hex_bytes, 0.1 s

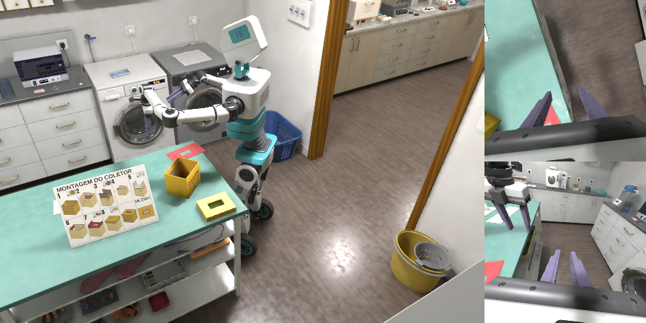R -465 1133 2112, -82 49 -28, -32 0 95, 26. L -560 1195 1861, -11 99 -4, -34 0 94, 69. Base. Camera 1348, 0 61 79, 100 -1 0

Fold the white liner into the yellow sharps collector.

800800800800800800CCA8A772085D80D83380926D800800800
